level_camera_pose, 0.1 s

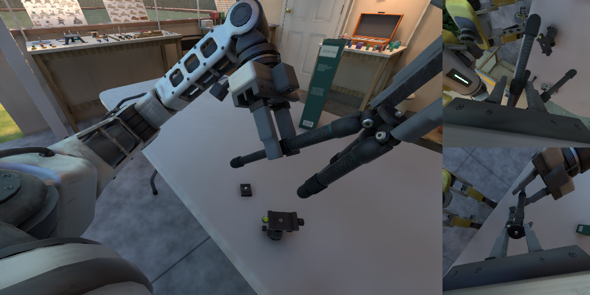R 176 90 171, -31 92 23, 2 -24 97, 33. L 91 176 224, 23 67 -70, 74 35 58, 40. Base. Camera 408, 0 61 79, 100 0 0
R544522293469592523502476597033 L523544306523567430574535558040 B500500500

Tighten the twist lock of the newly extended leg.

R544522293469592523502476597025 L523544306524567430574534558011
